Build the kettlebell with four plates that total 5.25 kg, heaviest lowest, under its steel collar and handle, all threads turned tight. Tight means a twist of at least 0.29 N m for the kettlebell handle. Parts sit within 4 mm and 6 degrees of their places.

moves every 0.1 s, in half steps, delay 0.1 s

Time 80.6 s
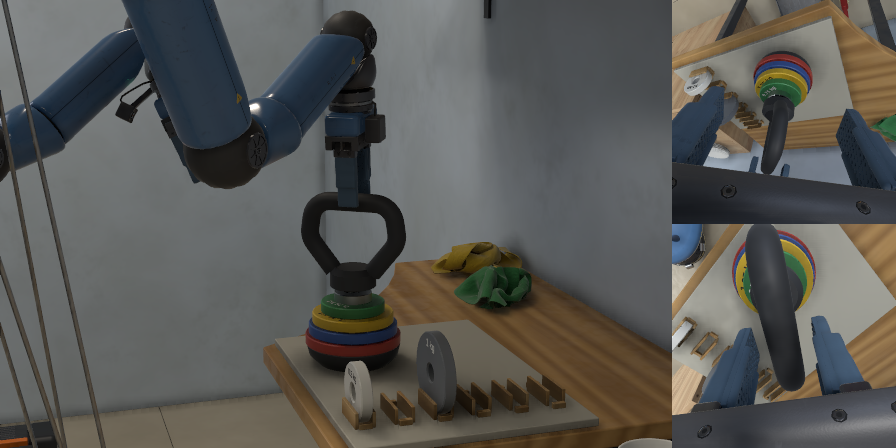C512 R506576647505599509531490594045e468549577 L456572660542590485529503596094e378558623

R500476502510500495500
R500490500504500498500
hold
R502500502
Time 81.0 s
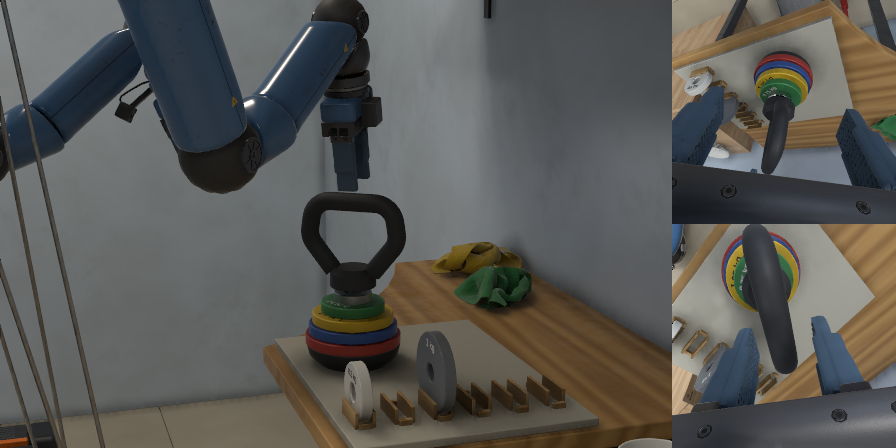C512 R506573647508599514531484594045e467550576 L456572660542590485529503596094e378558623

hold
R503498508498496500460
R506498522496490502460
R511498537494484502460
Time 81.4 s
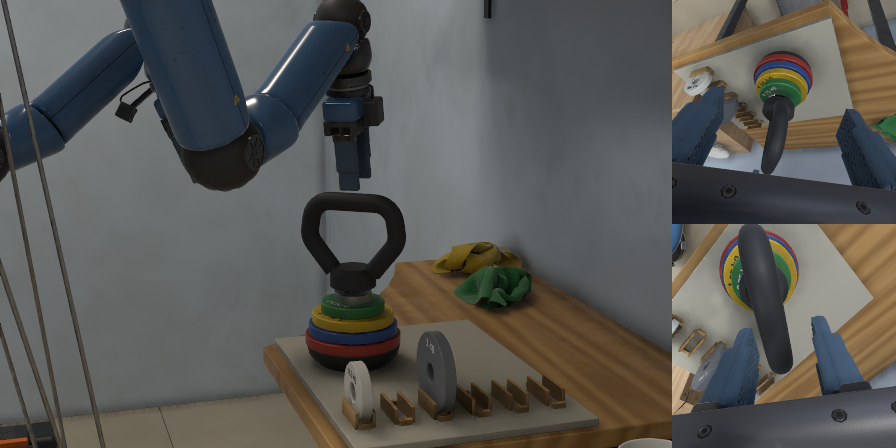C512 R507573648507599513529485595045e468549577 L456572660542590485529503596094e378558623

R516498551492478501500
R520504551492474501462
R519514541494472500500
R518526523496472500500
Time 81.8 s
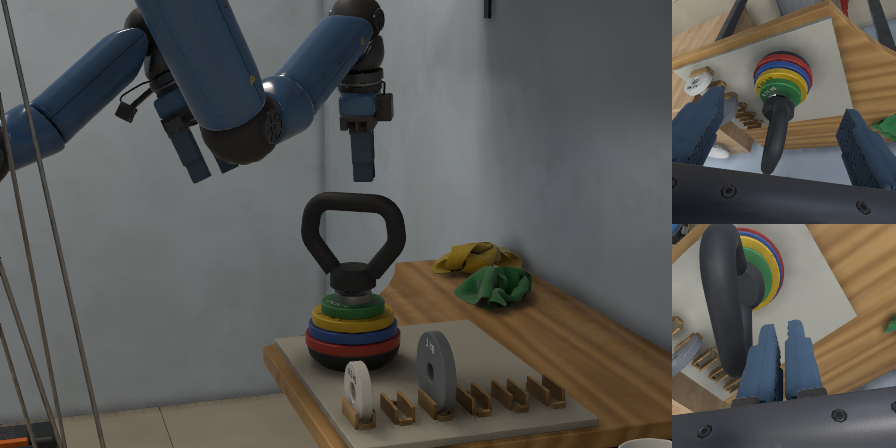C512 R511574659504600508512492599003e472543586 L456572660542590485529503596094e378558623

R516540497498472498500
R517540481500474496500
R514528475500478498500
R514514475500480498500
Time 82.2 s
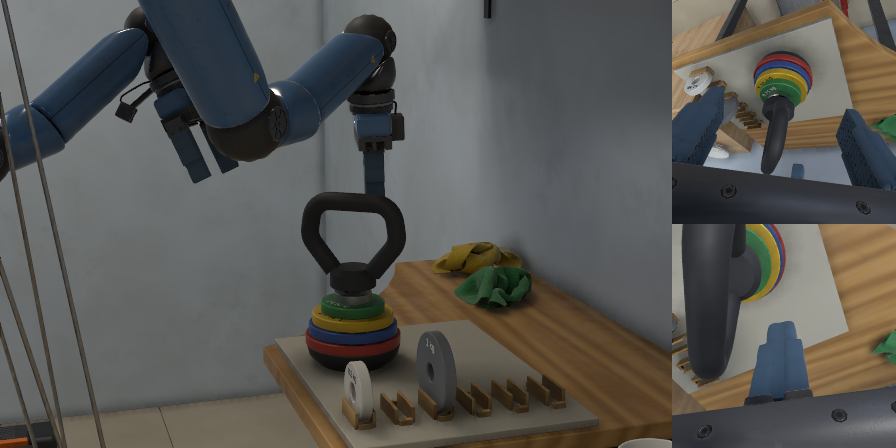C512 R514582658504600507491494599000e474542587 L456572660542590485529503596094e378558623

R514508475500476498500
R514504469498474498500
R515502459498472496500
R510498445498472496500
